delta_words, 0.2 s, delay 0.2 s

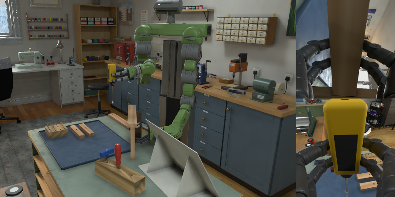R -214 329 1609, -90 19 -39, -40 -1 92, 34, tips 18 -24 145, 18 26 146, -18 26 145, -18 -24 145. L -79 649 1487, -100 3 -9, -2 -100 -1, 42, tips 17 30 144, 18 -28 144, -18 -29 144, -18 30 145. Base. Camera 747, 0 28 96, 100 -2 0

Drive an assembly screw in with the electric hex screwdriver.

R right 99 up 3 near 5 ccw 8 tipleft 1 close 15t500545473i500439450m500441448r500558454 L down 2 away 1 tipaway 0 close 15t501453475i503560455m503561455r503439455 B500500500
